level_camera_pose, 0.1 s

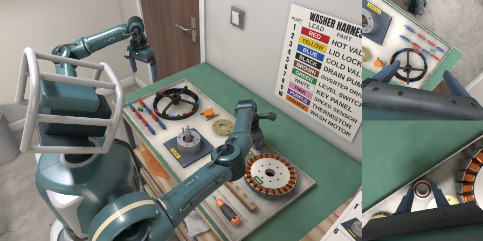R 242 856 784, 27 96 7, 22 1 -98, 46. L -206 644 1027, 0 100 -1, -79 0 61, 110. Base. Camera 878, -5 67 74, 100 7 0
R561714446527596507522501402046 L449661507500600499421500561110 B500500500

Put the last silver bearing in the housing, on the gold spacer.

R561714446527596507522501402035
